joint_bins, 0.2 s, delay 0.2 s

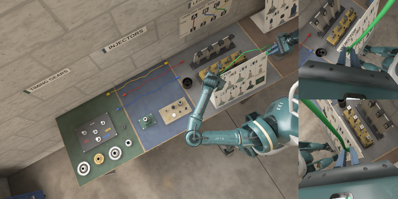R joints 94 64 -79 118 106 -73 -15, 423 -173 349, 19 47 -86, 94 -35 1, 14. L joints 95 67 -81 118 107 -69 -16, 429 180 353, 22 -51 -83, -92 -39 0, 14. Torso joints 496. Base. Camera 129 621 1535, 31 -1 -95, -45 -88 -14

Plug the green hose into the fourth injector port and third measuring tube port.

128 128 128 128 128 128 129 0 128 129 128 128 128 128 127 0 128 129 112 128
